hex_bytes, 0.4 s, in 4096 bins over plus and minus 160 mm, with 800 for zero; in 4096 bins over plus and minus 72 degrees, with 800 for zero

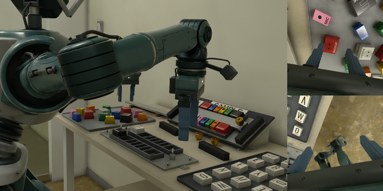R 108 223 767, 0 100 0, -29 0 -96, 110. L -75 349 1660, -2 100 -1, -91 -2 -42, 50. Base. Camera 435, 1 19 98, 100 -3 0

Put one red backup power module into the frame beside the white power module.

8008008008008008000007867BF8EB8037FF8088BE800800800
